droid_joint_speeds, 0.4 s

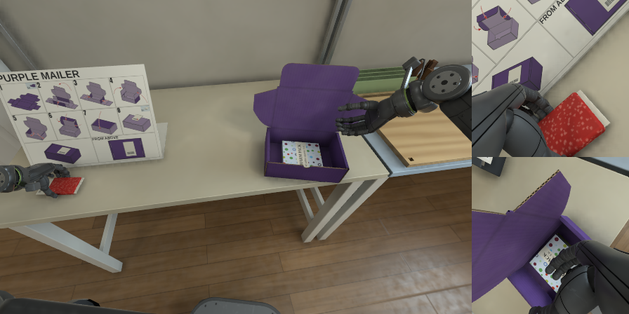R joints 65 57 -56 85 103 -72 109, 588 -231 1026, 15 95 -26, 25 -29 -92, 45, tips 13 11 105, 18 68 106, 4 68 105, -10 69 102, -24 71 92. L joints 53 94 -87 87 93 -19 1, 415 583 832, 0 0 -100, -99 -14 0, 58, tips 12 -3 104, 18 -73 105, 4 -75 105, -10 -74 102, -22 -69 93. Torso joints 714. Base. Head 5 50. Camera 129 8 1379, 63 6 -77, 10 -100 0

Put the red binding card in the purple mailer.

[0.00, 0.00, 0.00, 0.00, 0.00, 0.00, 0.00, 0.44, 0.000, 0.000, 0.000, 0.000, 0.000, 0.000, 0.000, 0.000, 0.000, 0.000, 0.000, 0.000, 0.000, 0.000, 0.000, 0.02, 0.04, 0.02, 0.04, 0.00, -0.04, 0.00, 0.47, 0.000, 0.005, 0.000, 0.000, -0.007, 0.000, -0.002, 0.000, 0.000, 0.000, 0.000, 0.000, -0.001, 0.003, 0.000, 0.000, 0.000, 0.000, 0.000, 0.00, 0.00]
